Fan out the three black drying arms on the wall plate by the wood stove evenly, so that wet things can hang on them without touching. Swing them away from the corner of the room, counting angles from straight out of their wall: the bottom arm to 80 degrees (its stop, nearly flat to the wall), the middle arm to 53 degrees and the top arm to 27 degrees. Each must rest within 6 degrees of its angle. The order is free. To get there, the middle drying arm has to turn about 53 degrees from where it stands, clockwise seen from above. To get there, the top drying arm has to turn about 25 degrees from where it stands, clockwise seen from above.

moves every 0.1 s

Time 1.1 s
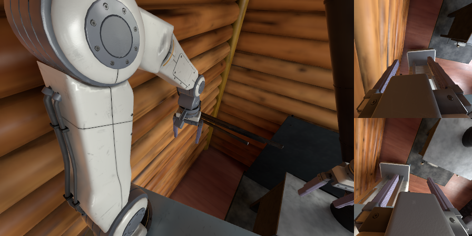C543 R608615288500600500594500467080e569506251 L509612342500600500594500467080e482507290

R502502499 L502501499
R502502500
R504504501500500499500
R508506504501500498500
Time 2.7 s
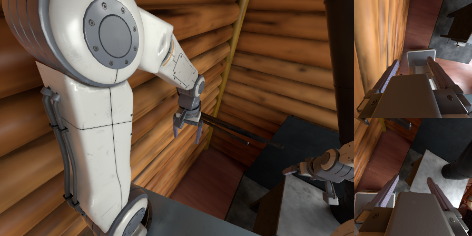C543 R626638319530589534593480470080e587516272 L510612342500600500594500467080e482507289

R505520545521493493500
R499518543522494494500
R492516542522494495500
R487513539522495497500
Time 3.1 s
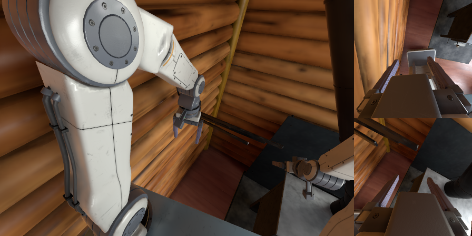C543 R625643332533577554594480471080e595525282 L510612342500600500594500467080e482507289

R483510536522495498500
R480507531522495500500
R478504526521495501500
R478502522520495502500
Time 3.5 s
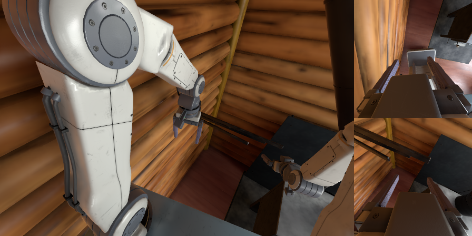C543 R618646343530561573595486472080e599535291 L510612342500600500594500467080e482507289

R479500518518496502500
R480499514517497503500
R483498510515497503500
R486498506512498503500
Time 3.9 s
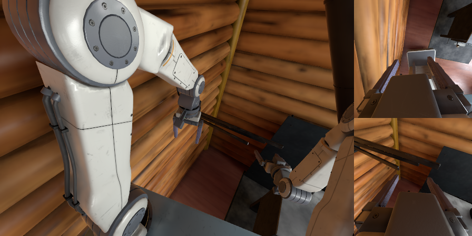C543 R610645349525544586597496475080e602544297 L510612342500600500594500467080e482507289

R489498504510498502500
R492499503507499502500
R496500502505499502500
R499501501
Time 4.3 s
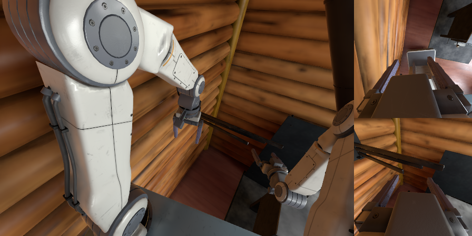C543 R607644350523538590597500476080e603549300 L510612342500600500594500467080e482507289

hold
R501501500
hold
hold
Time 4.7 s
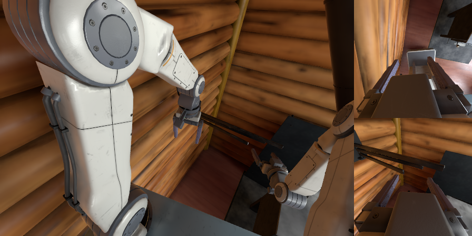C543 R607644350522537590597500476080e603549300 L510612342500600500594500467080e482507289

hold
R502502500
R503503500
R504503500
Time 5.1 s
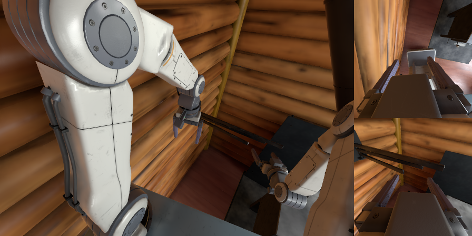C543 R607644350522537590597500476080e603549300 L510612342500600500594500467080e482507289

hold
hold
hold
R501504501501499500500
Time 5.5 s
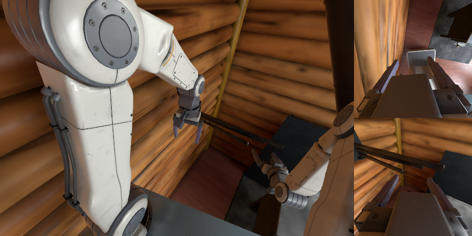C543 R607644350522537590597500476080e604549300 L510612342500600500594500467080e482507289

R501507502503497499500
R500513506506493499500
R499518509508490498500
R498522513511486498500
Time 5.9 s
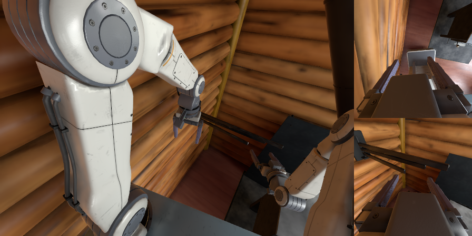C543 R607648352515531594599500484080e608556300 L510612342500600500594500467080e482507289

R497524517514484498500
R497524520515483499500
R496523522516482500500
R494517524516482501500
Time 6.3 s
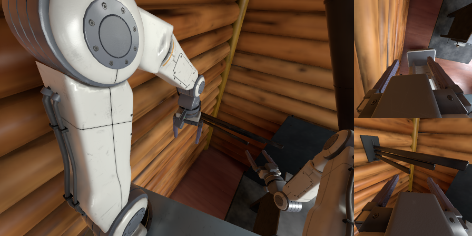C543 R605656359496513599600500504080e615573300 L510612342500600500594500467080e482507289

R493513525515482502500
R493507524513483502500
R493504523510484502500
R493502522507485501500
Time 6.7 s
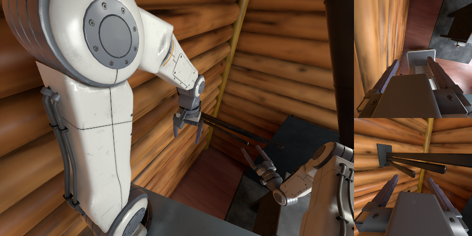C543 R602658367476498597597500524080e617587300 L510612342500600500594500467080e482507289

R492502522503487501500
R491502521501489500500
R489501520500491500500
R486501516
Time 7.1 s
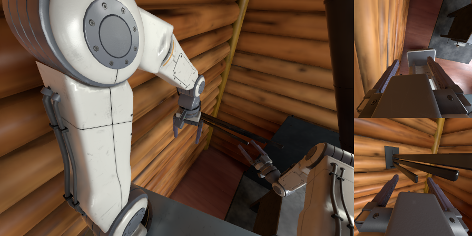C543 R598658374463496593593500537080e615590302 L510612342500600500594500467080e482507289

R482502510
R482502500500498500500
R482502490500498500500
R481501480500495500500
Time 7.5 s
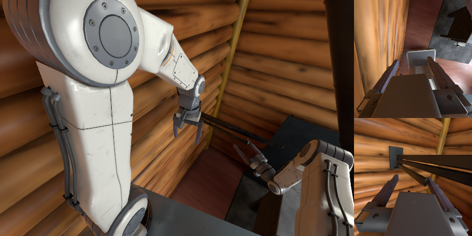C543 R592658375461496592592500539080e612590305 L510612342500600500594500467080e482507289

R476501473499492500500
R466501464499487500500
R456501457498484500500
R447502454498482499500
